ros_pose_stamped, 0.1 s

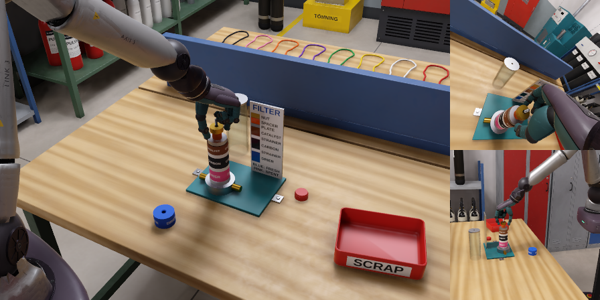R 601 107 175, -2 1 -100, 99 -15 -2, 25, tips 15 19 124, 15 74 125, 7 44 74, -10 41 66, -21 40 59. Base. Camera -23 -532 762, 58 57 -59, 68 -73 -5
pose: {position: {x: 0.6013, y: 0.1074, z: 0.1752}, orientation: {x: -0.760, y: -0.650, z: 0.003, w: 0.011}}
gripper: {position: 0.0246}
thumb: {thumb_x: 0.0153, thumb_y: 0.0195, thumb_z: 0.1241}
index: {index_x: 0.0150, index_y: 0.0743, index_z: 0.1254}
middle: {middle_x: 0.0065, middle_y: 0.0437, middle_z: 0.0740}
ring: {ring_x: -0.0102, ring_y: 0.0405, ring_z: 0.0661}
little: {little_x: -0.0213, little_y: 0.0395, little_z: 0.0591}
base: {forward: 0.0000, left: 0.0000, turn_left: 0.000}

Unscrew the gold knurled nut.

pose: {position: {x: 0.6018, y: 0.1081, z: 0.1792}, orientation: {x: -0.895, y: -0.447, z: 0.002, w: 0.000}}
gripper: {position: 0.0249}
thumb: {thumb_x: 0.0152, thumb_y: 0.0190, thumb_z: 0.1241}
index: {index_x: 0.0150, index_y: 0.0748, index_z: 0.1256}
middle: {middle_x: 0.0065, middle_y: 0.0439, middle_z: 0.0735}
ring: {ring_x: -0.0102, ring_y: 0.0406, ring_z: 0.0664}
little: {little_x: -0.0209, little_y: 0.0396, little_z: 0.0592}
base: {forward: 0.0000, left: 0.0001, turn_left: 0.000}
